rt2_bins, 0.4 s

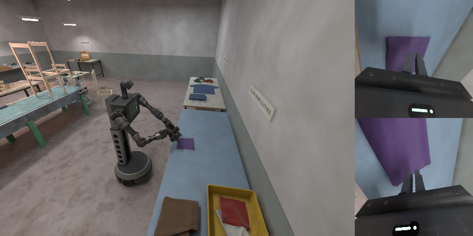R 735 -152 71, 70 9 -71, 70 9 71, 8. L 716 -18 70, 70 9 -71, 70 9 71, 9. Base. Camera 902 -1484 1180, -13 85 -50, 99 17 2

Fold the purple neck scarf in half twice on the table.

0 140 129 108 128 128 128 250 141 127 108 127 128 128 251 128 128 128
